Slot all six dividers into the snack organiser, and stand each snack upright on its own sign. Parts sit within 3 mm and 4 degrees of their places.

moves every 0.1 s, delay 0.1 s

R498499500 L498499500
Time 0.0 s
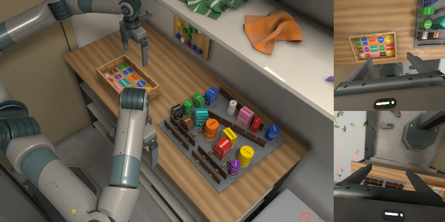C552 R480718376500600500433500575128e463683299 L467725504500600500567500425128e388674531

R499499500
R500499500500501500500
R502499501500503500500
R505498502500506500500
R509498502501509500500
R513499503501511500500
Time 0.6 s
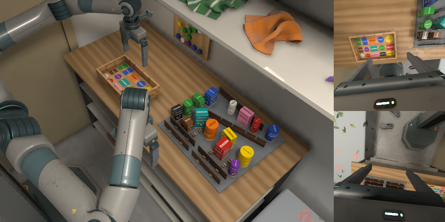C552 R481718376499600500436500577128e463683300 L467725504500600500567500425128e388674530

R516499503501513499500
R519500504501515499500
R521500504501518499500
R524501504501520500500e507497507
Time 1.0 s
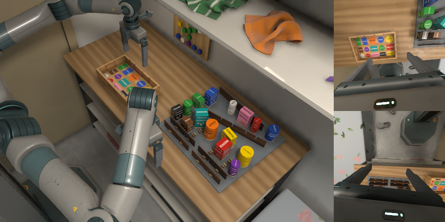C552 R485718377500600501445499584128e464682300 L467725504500600500567500425128e388674530

R526502504501522500500e508498509
R530503505501524500500e509499510
R532505505501525499500e508497510
R533506504501526499500e510500511
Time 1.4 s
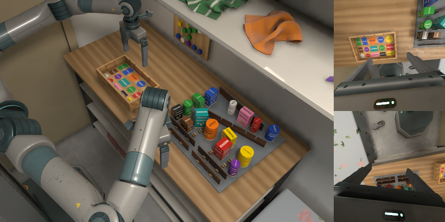C552 R495719378500600502470498595128e466681303 L467725504500600500567500425128e388674530

R533508503500527499500
R534510502501527500500
R535512502501528500500
R535514501500528499500e510504512
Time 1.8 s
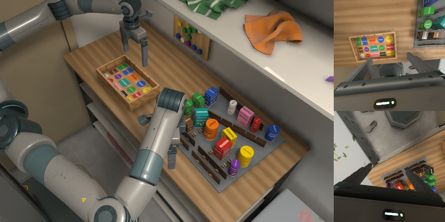C552 R507722379500600503500497600128e468681306 L467725504500600500567500425128e388674531

R534516500500528499500e510507512
R533518499500527499500e510510512
R531519498500527500500e510508513
R529521496500526500500e510511512
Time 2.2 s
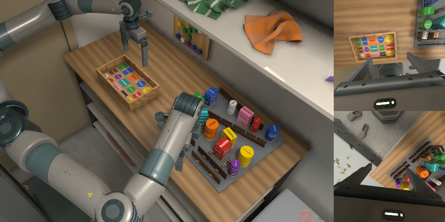C552 R518727379501600503529497596128e471682310 L467725504500600500567500425128e388674531

R527521495500525500500
R525522494499524500500
R523521494499522500500e508510510
R520521493499521500500e508510510
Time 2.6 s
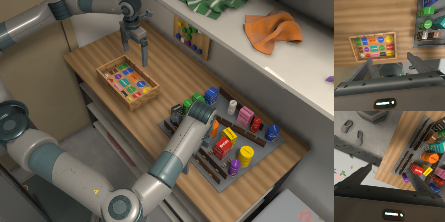C552 R528734378500600502556498583128e474686313 L467725504500600500567500425128e388674531

R517520493499519500500e505512508
R514518493499516500500e505511507 Le503501497
R512516493499514500500e504509507
R509513494499512500500e503507506
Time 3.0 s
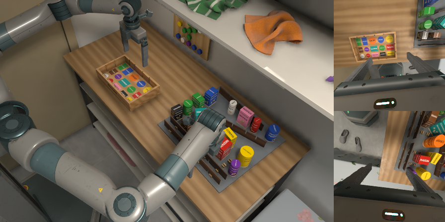C552 R536743375500600501576500565128e476689315 L467725504500600500567500425128e388674531

R507510495499509500500e502507505
R504507496500507500500
R502503497500504499500
R500501499
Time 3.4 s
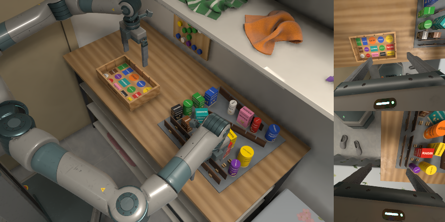C552 R539747373499600500583500556128e476691317 L467725504500600500567500425128e388674531

hold
hold
hold
hold
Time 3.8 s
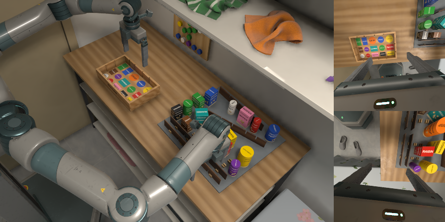C552 R539748373500600500584500554128e476691316 L467725504500600500567500425128e388674531

R498498500
R497497500
hold
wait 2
R499499500500501500460 L497499499
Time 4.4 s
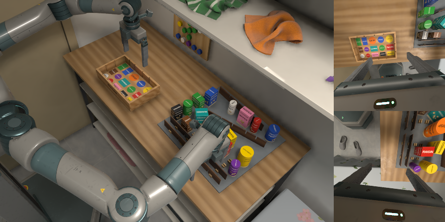C552 R539747373500600500584500554128e476691316 L467725504500600500567500425128e388674531

R499499500500505500460 L487497493e495498505
R498500500500510500460 L474495485e487489512
R498501500500516500460 L461493478e480486518
R497502500500520500460 L453493474
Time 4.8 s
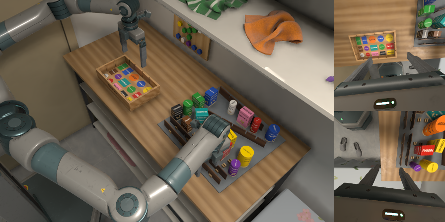C552 R539747373500600500587500550067e476691316 L465725502500600500567500425128e386673533

R498503500500523500466 L450492472
R499503500500524500500 L449493471
R499504500500524500500 L449493471
R499503500500523500500 L448492470
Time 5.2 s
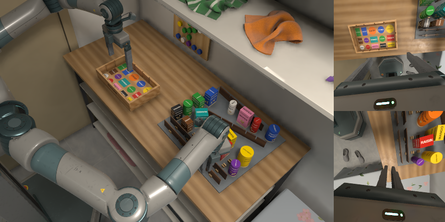C552 R539748373500600500595500530014e476692316 L451723495501600501567500425128e378669539

R499503500500523500500 L448492470
R499502500500523500500 L448492470
R498503500500524500500 L449492471
R498503500500524499500 L449492471e491488504
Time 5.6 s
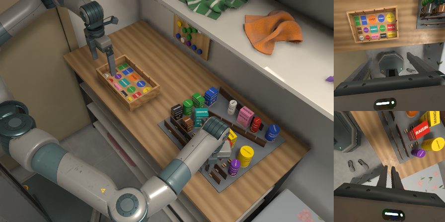C552 R539750373499600500600501500014e476692316 L432720484501600501567500425128e373667543

R498503500500524499500 L449492470e493487502
R499503500500523500500 L448492470
R499503500500523500500 L448492470
R499503500500523500500 L449492471
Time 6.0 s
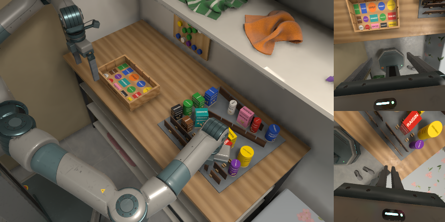C552 R539752373500600500597500475014e476693316 L418718475501600501567500425128e370663545

R498503500500524500500 L449492471
R498503500500524500500 L450492470
R498503500500524500500 L451493471e502481491
R499503500500523500500 L455493474e502480490
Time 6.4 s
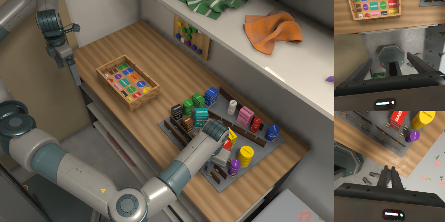C552 R539753373499600500585501447014e476693316 L399716465501600500567500425128e370658543

R499503500500523500500 L462494478
R499503501500523500500 L470495483
R499503501500524499500 L481497489
R499503500500524499500
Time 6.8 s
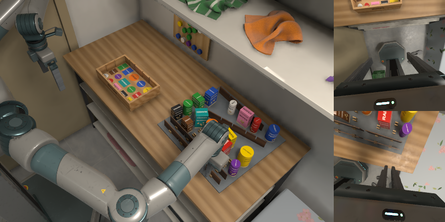C552 R539755373499600500567501426014e476694316 L386714457500600500567500425128e370651540

R498503500500524500500
R498503500500523500500 L498499500
R498503500500523500500
R499503500500523500500
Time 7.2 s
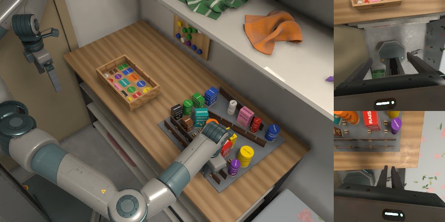C552 R539756373500600501544501410014e476694316 L384714456500600500567500425128e371650539

R499503500500524500500
R499503500500524500500
R498503500500523500500
R498502500500523500500
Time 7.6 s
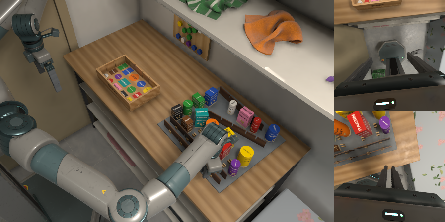C552 R539758373500600501518501402014e476695316 L384713456500600500567500425128e371650539

R498502500500523500500
R499503500500524500500e501497501
R499503500500524500500
R499503500500524499500
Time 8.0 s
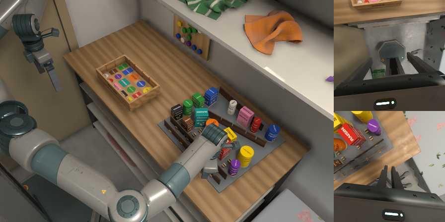C552 R539759373500600501491501400014e476695316 L384713456500600500567500425128e370650539

R498503500499523499500
R498503500499523500500
R498503500500523500500
R499503500500524500500
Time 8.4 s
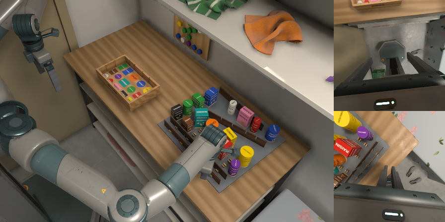C552 R539761373500600500464500407014e476694316 L384713456500600500567500425128e370650539

R499503500500524500500
R499503500500524500500
R499503500500523500500
R499503500500523500500
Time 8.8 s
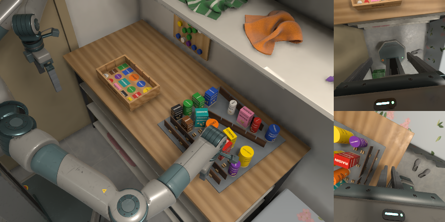C552 R539762373500600500439500421014e476695316 L384713456500600500567500425128e370650539

R499502500500521499500
R498502500500518499500
R498501500500514500500
R498500500500511500500
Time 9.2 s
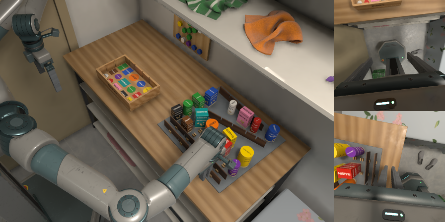C552 R539764373500600500421500438014e475695316 L384713456500600500567500425128e370650539

hold
hold
hold
hold
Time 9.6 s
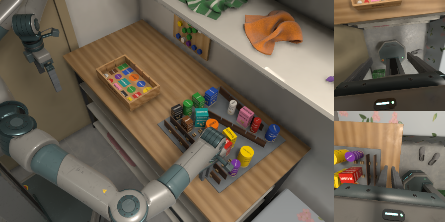C552 R539764373500600500416500446014e475695316 L384713456500600500567500425128e370650539

hold
hold
L497499500
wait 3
L498499500
hold
hold
B502497503
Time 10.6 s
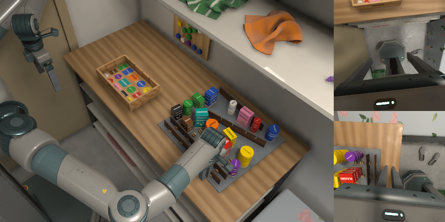C552 R539764373500600500416500446014e475695316 L384713456500600500567500425128e370650539

B508489513
B517478528
B526468542
B534460551
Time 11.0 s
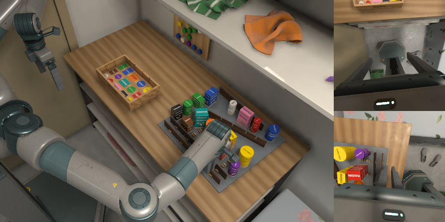C552 R547763383501600500419501441014e484695320 L387713457500600500571500429128e370650540

B539455558
B540453561
R497497500 B538454560
B535458555
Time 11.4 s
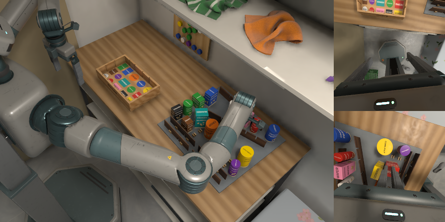C552 R574765417500600500430500429014e520696344 L404713463499600500582500442128e372650542

B529465546
L497499499 B521475534
B512486520
hold
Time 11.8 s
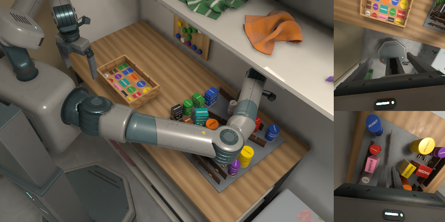C552 R588765443500600500439500421014e546695367 L414713469499600500588500452128e372650543

hold
hold
hold
hold
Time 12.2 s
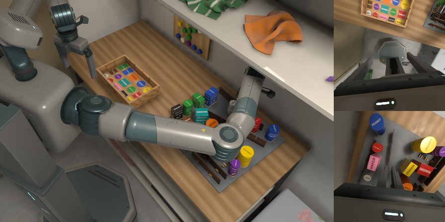C552 R587763445501600500440501420014e548695370 L413713469500600500588500453128e372650543

hold
hold
hold
hold
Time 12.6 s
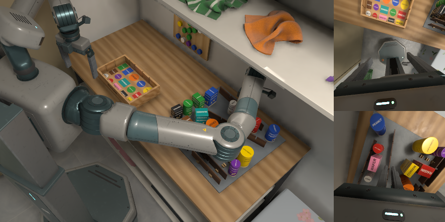C552 R588764446500600500440500420014e548695370 L414713470500600500588500453128e372650543

hold
hold
R499511500
R499522499
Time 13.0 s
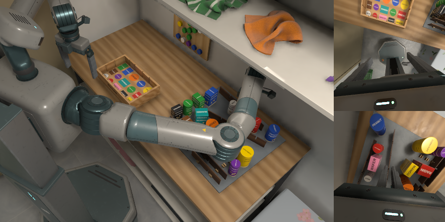C552 R588764446500600500440500420014e548695370 L414713470500600500588500453128e372650543

R498533499
R499537499
R499537500500500500500
R499535500
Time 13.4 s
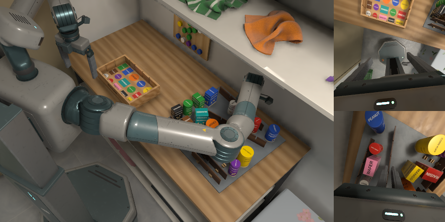C552 R588775446500600500440500420014e548698370 L414713470500600500588500453128e372650543

R499529500
R498523499
R499514499
hold
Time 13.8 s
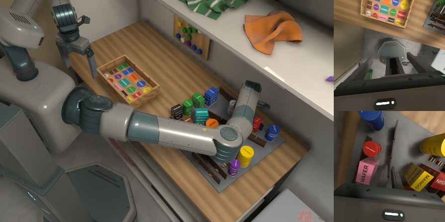C552 R588785446500600500440500420014e548701372 L414713470500600500588500453128e372650543

hold
hold
R499498500500500500486
hold
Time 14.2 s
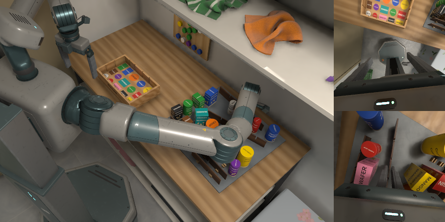C552 R588787445500600500440500420014e548701372 L414713470500600500588500453128e372650543

hold
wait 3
R498496499
R498484499
R498468500
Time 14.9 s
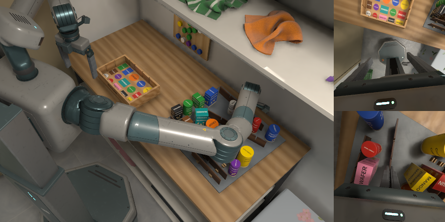C552 R588786446500600500440500420002e548701372 L414713470500600500588500453128e372650543

R493451503500497500500
R487441506500493500500
R481435508500490500500
R478435509500489500500
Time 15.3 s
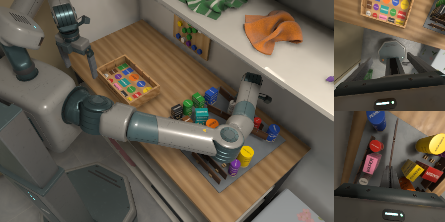C552 R586771447500600500443500418002e548698370 L414713470500600500588500453128e372650543

R476445510500488501500
R473459512500486501500
R467475515500482501500
R462487518500479501500e502498510
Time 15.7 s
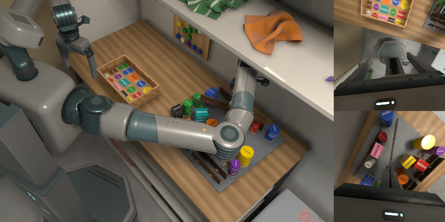C552 R578754451500600500456500410002e549694371 L414713470500600500588500453128e372650543

R458494520500477501500e502500512
R457497521500477501500e503500516
R456498520500477501500
R456498520500477501500
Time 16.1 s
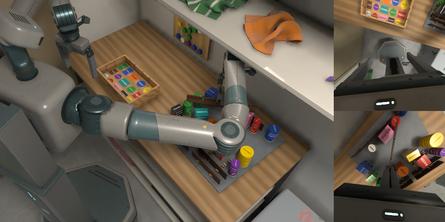C552 R565752458499600500481500402002e549694374 L414713470500600500588500453128e372650543

R456499520500477501500
R457500520500477501500
R457501520500477501500
R457502520500477501500
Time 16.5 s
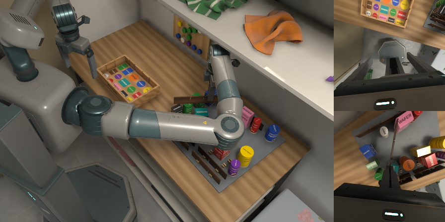C552 R551752465499600500508500400002e550695380 L414713470500600500588500453128e372650543

R457502520500477501500
R457502520500477501500
R457502520500477501500
R457502520500477501500
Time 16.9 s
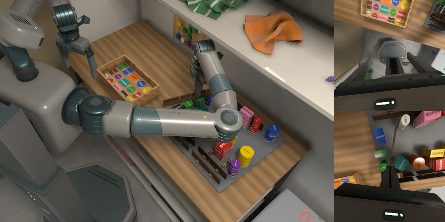C552 R537753472498600499534500406002e551697388 L414713470500600500588500453128e372650543

R457502520500477501500
R457502520500477500500
R457502519500477500500e496503537
R457501519500477501500
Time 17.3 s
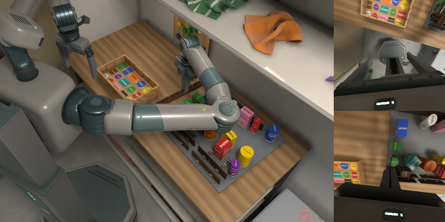C552 R523754479498600498558500419002e551699399 L414713470500600500588500453128e372650543

R457501520500477501500
R458502520500477501500
R458502520500477500500
R458502519500477500500
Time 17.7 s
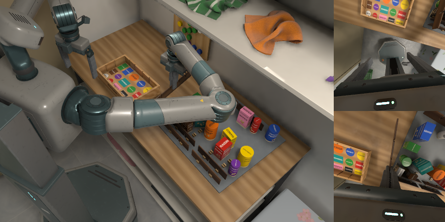C552 R511755485498600497576500435002e549700412 L414713470500600500588500453128e373650543

R458501519500477501500
R458501519500477501500
R458501520500478501500
R458502520500478500500
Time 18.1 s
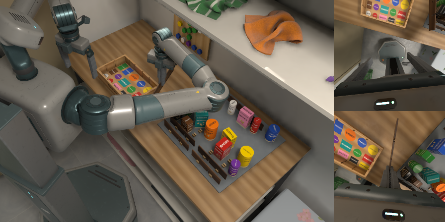C552 R497756492498600497591500458002e545702425 L414713470500600500588500453128e373650543

R458502520499478500500e482497543
R458502519499477500500e480488544
R458502519500477500500e480487541
R458502519500477500500e478493540
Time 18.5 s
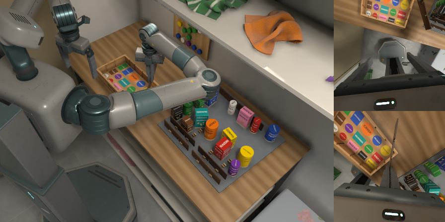C552 R482757500499600495599500486002e540702440 L414713470500600500588500453128e373650543

R458502519500478500500e475500540
R459502519500478500500e474500539
R459502519500478500500e472502538
R459502520500477500500
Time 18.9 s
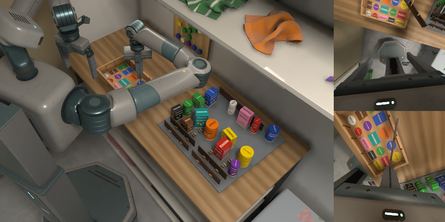C552 R469758507501600495599500512002e532700453 L414713470500600500588500453128e373650543

R459502519500477500500
R459502519500478500500
R459502519500478500500
R460502519500479500500
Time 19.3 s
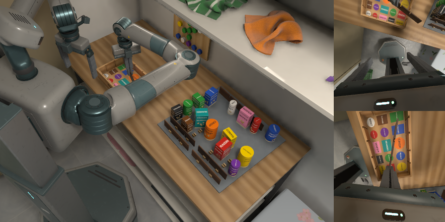C552 R455759514502600494593500538002e522700466 L413713470500600500588500453128e373650543

R464505517500480500500
R469509515500483500500
R476514511500487500500
R482516507500491500500
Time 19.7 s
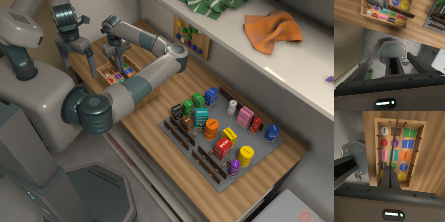C552 R444762520504600494582500558002e512701475 L413713470500600500588500453128e373650543

R490512503501495500500
R495506501
hold
hold
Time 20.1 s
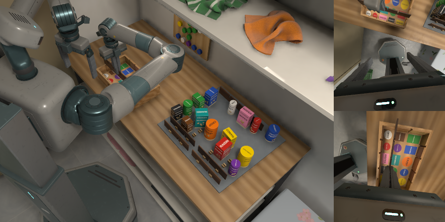C552 R440766521504600495578500563002e508703478 L413713470500600500588500453128e373650543

R500499499
hold
hold
hold
R501499499
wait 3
